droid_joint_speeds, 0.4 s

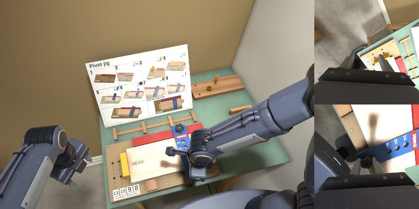R joints -48 41 -1 123 -23 33 -3, 271 30 944, 0 1 -100, 95 -32 0, 33. L joints 99 23 88 114 -46 69 -118, 330 393 1040, 0 0 -100, 81 -59 0, 73. Torso joints 578. Base. Camera 81 177 1673, 57 -10 -82, -23 -97 -4

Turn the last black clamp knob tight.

[-0.49, 0.05, -0.60, 0.00, 0.75, -0.09, 1.54, 1.00, 0.01, 0.00, 0.01, 0.00, 0.00, 0.00, 0.00, 0.34, -0.001, 0.000, 0.000, 0.000]
